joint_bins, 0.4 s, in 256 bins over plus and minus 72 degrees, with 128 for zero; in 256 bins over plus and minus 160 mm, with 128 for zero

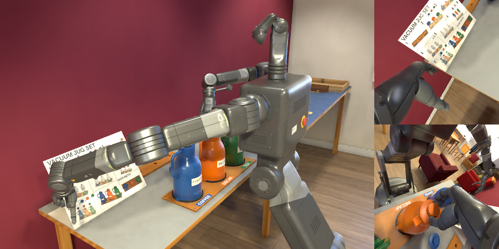R joints 95 53 -99 104 127 -73 -76, 364 -165 290, 0 0 -100, -50 86 0, 35, tips 15 21 124, 24 71 126, 6 71 125, -10 40 66, -21 39 60. L joints 81 68 -110 51 145 -48 -73, 485 571 164, 0 0 -100, -86 51 0, 92, tips 15 6 125, 23 -101 125, 6 -100 125, -10 -41 66, -21 -39 59. Torso joints 363. Base. Camera -410 1107 811, 56 -76 -33, -81 -58 -2

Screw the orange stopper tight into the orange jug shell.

128 128 128 128 128 128 128 37 130 154 119 126 114 124 127 115 123 128 128 126 128 128 126 128 128 128 128 128 128 128 244 128 128 128 128 128 128 128 128 128 128 128 128 128 128 128 128 128 128 128
